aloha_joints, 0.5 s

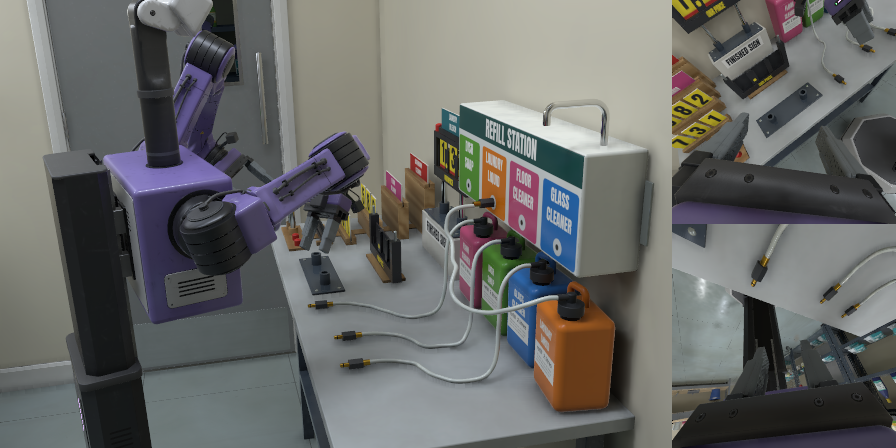R joints 108 -13 65 62 93 132 -6, 378 71 171, -52 -31 -79, 45 -89 6, 46. L joints 151 -9 -61 138 -131 99 153, 355 378 229, 59 -46 -66, -79 -49 -36, 94. Torso joints 688. Base. Camera -217 -1312 716, 40 86 -31, 90 -44 -5
[2.642, -0.166, -1.072, 2.417, -2.278, 1.728, 2.671, 1.00, 1.876, -0.228, 1.139, 1.090, 1.620, 2.307, -0.112, 0.49, 0.688, 0.000, 0.000, 0.000]

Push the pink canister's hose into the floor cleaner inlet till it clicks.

[2.642, -0.164, -1.073, 2.416, -2.279, 1.728, 2.671, 1.00, 1.550, 0.050, 1.334, 1.258, 1.727, 1.729, 0.828, 0.49, 0.688, 0.000, 0.000, 0.000]
